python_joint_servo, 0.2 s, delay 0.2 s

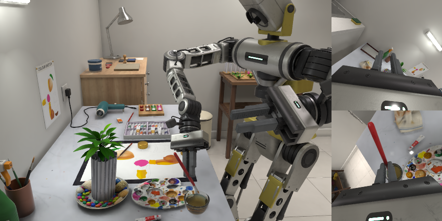R joints 85 1 -111 80 -116 29 -115, 477 176 137, 32 60 -73, 61 -72 -33, 8. L joints 109 101 -111 117 -102 5 -143, 497 396 386, 96 -28 -10, -20 -86 47, 22. Torso joints 425. Base. Camera 812 762 572, -38 -86 -34, -91 40 0
right.servo_j([1.489, 0.018, -1.943, 1.398, -2.030, 0.507, -2.007])
right.gripper.move(0.008)
left.servo_j([1.902, 1.760, -1.934, 2.044, -1.785, 0.092, -2.503])
left.gripper.move(0.022)
torso.move(0.425)
base.move(0.000, 0.000, 0.000)

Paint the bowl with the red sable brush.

right.servo_j([1.531, 0.038, -1.955, 1.416, -2.012, 0.507, -2.030])
right.gripper.move(0.000)
left.servo_j([1.903, 1.760, -1.929, 2.045, -1.782, 0.097, -2.504])
torso.move(0.423)
